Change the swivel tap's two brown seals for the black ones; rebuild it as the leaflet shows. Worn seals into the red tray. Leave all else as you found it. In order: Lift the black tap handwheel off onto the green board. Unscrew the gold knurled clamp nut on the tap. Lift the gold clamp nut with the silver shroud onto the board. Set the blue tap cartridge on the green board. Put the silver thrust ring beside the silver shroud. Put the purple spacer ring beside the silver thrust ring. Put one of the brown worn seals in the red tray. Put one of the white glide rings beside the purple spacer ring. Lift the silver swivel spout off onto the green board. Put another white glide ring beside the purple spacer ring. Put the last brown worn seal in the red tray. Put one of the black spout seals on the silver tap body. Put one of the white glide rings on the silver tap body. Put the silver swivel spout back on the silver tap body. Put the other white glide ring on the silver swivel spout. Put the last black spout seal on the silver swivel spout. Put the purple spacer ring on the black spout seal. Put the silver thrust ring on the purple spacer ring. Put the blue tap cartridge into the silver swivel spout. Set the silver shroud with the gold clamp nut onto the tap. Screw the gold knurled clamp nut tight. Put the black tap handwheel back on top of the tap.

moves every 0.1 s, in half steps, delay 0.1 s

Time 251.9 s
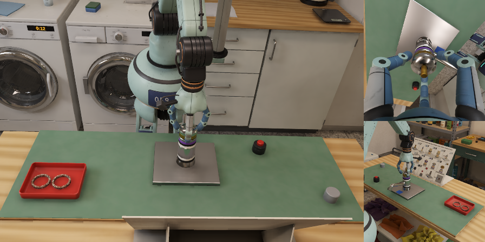C538 R514657432500600500506500600058t500463647i532518646m468518646e503537497

Rt500505500i496498500m504498500
R500500500500510500500t500501500i496498500m504498500
R500500500500548500500i496498500m504498500
R499500502500588500500i499500500m501499500
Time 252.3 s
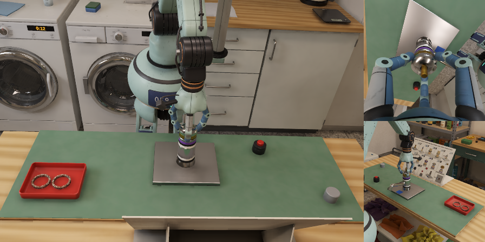C538 R514657432500600500509500600049t500467647i528516646m472516647e503537497

R499500502499606502500t500507498i493497498m506496498
R500500500499608502500t500514496i486493495m513491495
R500500500500610500500t500518494i481490492m520488491
R500500500500610500500
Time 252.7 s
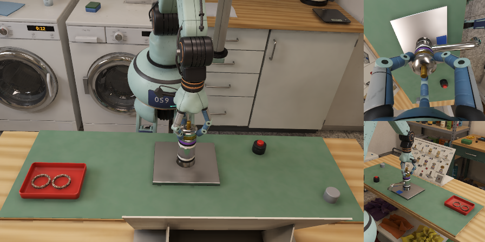C538 R514657432500600500574500568047t500468647i526515646m473516646e503537497

R500500500499610502500i483489492
R500500500499610502500
R499500502500608500500
R499498502500608500500
